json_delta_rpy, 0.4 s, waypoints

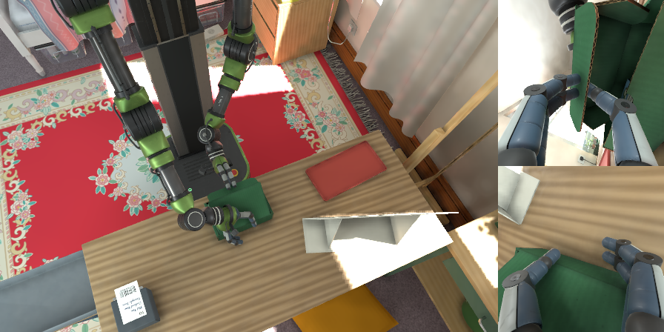R 651 -9 912, 40 44 -81, 31 -89 -33, 61, tips 0 -39 146, 12 38 147, -12 39 147. L 498 0 979, 95 -1 32, 32 -1 -95, 0, tips 0 8 144, 12 -9 144, -12 -9 144. Base. Camera 961 -149 2198, -38 18 -91, 40 92 1

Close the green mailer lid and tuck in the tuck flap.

{"right": {"position": {"x": -3.5, "y": 0.7, "z": -2.8}, "rotation": {"roll": 0.0, "pitch": 0.0, "yaw": 0.2}, "grip": 0.50, "thumb": {"thumb_x": 0.0, "thumb_y": -2.0, "thumb_z": -0.7}, "index": {"index_x": 0.0, "index_y": 0.6, "index_z": 0.0}, "middle": {"middle_x": 0.0, "middle_y": -0.7, "middle_z": -0.9}}, "left": {"position": {"x": 1.3, "y": -0.1, "z": -7.8}, "rotation": {"roll": 0.3, "pitch": 10.7, "yaw": 0.3}, "grip": 0.04, "thumb": {"thumb_x": 0.0, "thumb_y": 3.6, "thumb_z": 0.5}, "index": {"index_x": 0.0, "index_y": -3.1, "index_z": 0.5}, "middle": {"middle_x": 0.0, "middle_y": -2.9, "middle_z": 0.5}}, "base": {"forward": -0.2, "left": -0.1, "turn_left": 0.0}}
